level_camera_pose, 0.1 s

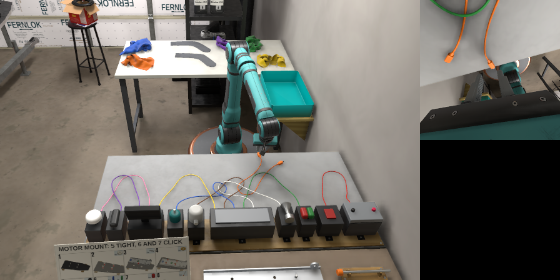R 279 1123 1265, 1 91 41, -100 0 3, 32. Camera 1209, 1 65 76, 100 -1 0
R570781566501591541400500503032

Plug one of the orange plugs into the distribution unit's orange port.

R570781567501591542400500503032
